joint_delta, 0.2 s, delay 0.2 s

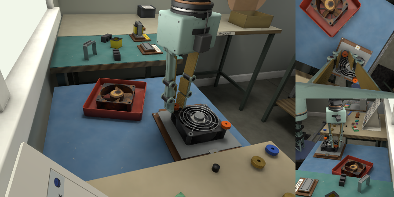R joints -45 62 80 0 38 27, 681 647 92, 0 0 -100, 30 -95 0, 32. Torso joints 162. Camera 266 866 413, 78 -25 -57, -27 -96 6

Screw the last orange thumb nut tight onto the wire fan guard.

R500500501500499124500
